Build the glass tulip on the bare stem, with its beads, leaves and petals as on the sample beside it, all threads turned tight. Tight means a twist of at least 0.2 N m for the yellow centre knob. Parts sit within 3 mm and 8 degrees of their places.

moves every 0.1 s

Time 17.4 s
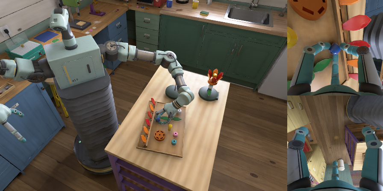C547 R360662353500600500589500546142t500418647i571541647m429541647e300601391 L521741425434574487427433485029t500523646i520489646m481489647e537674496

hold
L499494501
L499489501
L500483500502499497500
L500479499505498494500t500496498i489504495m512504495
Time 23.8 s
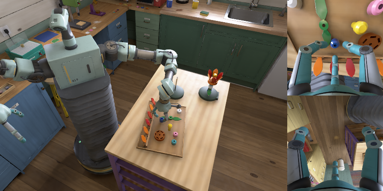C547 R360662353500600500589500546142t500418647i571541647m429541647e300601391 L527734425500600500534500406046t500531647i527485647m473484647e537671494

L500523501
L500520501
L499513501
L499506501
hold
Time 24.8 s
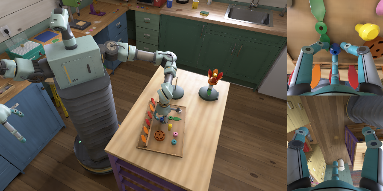C547 R360662353500600500589500546142t500418647i571541647m429541647e300601391 L527741425500600500534500406034t500524647i522487647m478488647e537674494

Lt500494500i496502500m505503500
Lt500494500i496502500m505503500
Lt500499499i496503500m501501499
Lt500500499i496503500
Lt500495498i496502498m506504497
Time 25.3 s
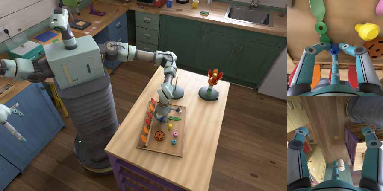C547 R360662353500600500589500546142t500418647i571541647m429541647e300601391 L527741425500600500534500406027t500521647i518490647m481489647e537674494

Lt500490496i493504496m512507495
Lt500489496i492504495m513507495
Li491505495
Lm511508495
hold
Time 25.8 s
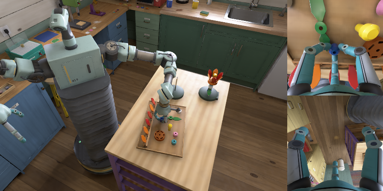C547 R360662353500600500589500546142t500418647i571541647m429541647e300601391 L527741425500600500534500406024t500518647i518490646m483489647e537674494

hold
L499493501
L500485502
L501472505
L503459509500499499500
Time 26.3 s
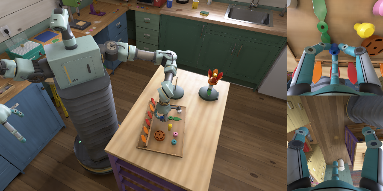C547 R360662353500600500589500546142t500418647i571541647m429541647e300601391 L527736425500600500534500406024t500519647i518490646m483489647e537673495

L508449520500497499500
L512444530500495499500
L517445541500492500500
L519448548500491500500
L521452553500489501500i490504496m511509494
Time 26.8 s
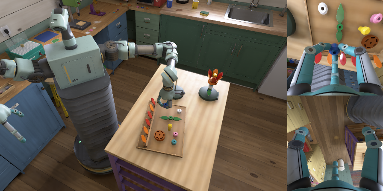C547 R360662353500600500589500546142t500418647i571541647m429541647e299601391 L533717438501600500541500409024t500519647i518490646m483489647e537663506

L522455556500489500500t500489496i488505495m513510493
L524458558500489500500t500488495i487506494m514511492
L524461559500489500500t500490496i489506495m513510493
L525465561500489500500t500492496i491505496m511508494
L525468563500489500500
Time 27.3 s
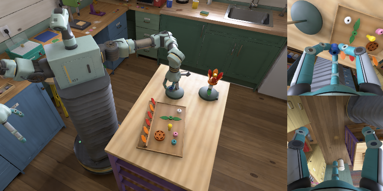C547 R360662353500600500589500546142t500418647i571541647m429541647e300601390 L543702460500600499554499416024t500519647i517490646m482490647e532655527

L526471564500488500500
L526476565500489500500
L526483562501490500500e478495538
L523491558501492500500e478496534
L519502547
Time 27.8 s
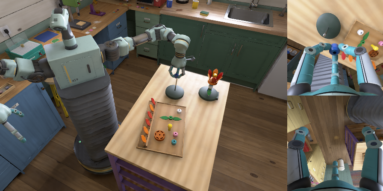C547 R360662353500600500589500546142t500418647i571541647m429541647e300602390 L553695483500600499565499424024t500519647i517490646m482490647e523652544

L514510537500496500500
L509514524
L505512515
L502508507
hold
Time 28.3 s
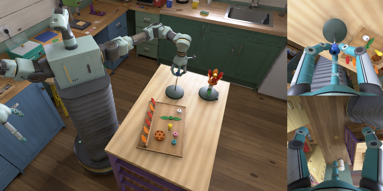C547 R360662353500600500589500546142t500418647i571541647m429541647e300602390 L556700491500600499567500425024t500519647i517490646m482490647e519652550

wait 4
L499498501
hold
hold
L499501500500500501500
L499503500500500502500
L499506500
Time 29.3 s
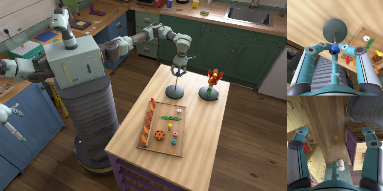C547 R360662353500600500589500546142t500418647i571541647m429541647e300602390 L556700491499600500567500426024t500519647i517490646m482490647e519652550

L499507500
L499507500
L499506500
hold
hold
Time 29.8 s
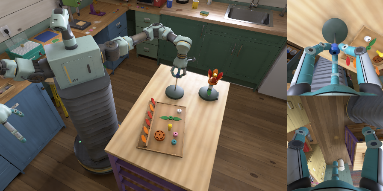C547 R360662353500600500589500546142t500418647i571541647m429541647e300602390 L557703491498600500567501425024t500519647i517490646m482490647e519652549

hold
L498499501
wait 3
L499503501499500500500t500492497i493504497m510507495
L499507501t500494498i494503498m509506496
L499513500i496502498m508506496
